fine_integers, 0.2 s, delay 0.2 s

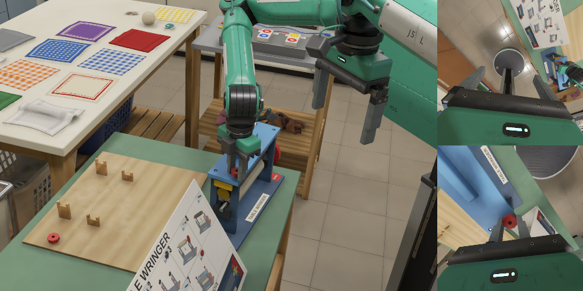R 376 -308 224, 0 0 -100, -20 98 0, 29. L 421 57 592, 0 0 -100, 0 -100 0, 110. Base. Camera 952 572 999, -42 -72 -55, -87 48 4
37586,-30791,22418,3205,-31228,-21,2884,42067,5695,59231,-31402,-7,44,11000,0,0,0

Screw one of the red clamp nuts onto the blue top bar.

37509,-31183,22238,3196,-31255,0,0,42068,5743,59233,-31410,-7,25,11000,-35,6,-5
